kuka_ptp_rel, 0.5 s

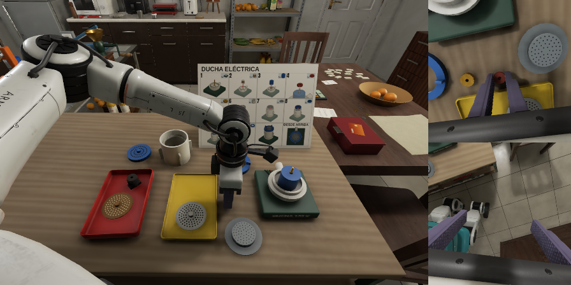R joints 7 137 24 105 -35 101 -152, 301 -322 403, 0 0 -100, 0 -100 0, 128. L joints 99 34 -115 103 -87 69 1, 443 147 25, 0 0 -100, -92 -39 0, 22. Torso joints 372. Base. Head 27 41. Camera 146 38 509, 67 34 -66, 45 -89 0

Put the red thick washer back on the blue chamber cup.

R: PTP_REL {A1 -0.09, A2 -0.01, A3 -0.03, A4 0.10, A5 -0.05, A6 -0.15, A7 0.03}
L: PTP_REL {A1 6.87, A2 -9.30, A3 6.85, A4 -12.34, A5 11.63, A6 10.00, A7 1.44}
L: GRIP(0.0)
SET_torso({t1 0.9})
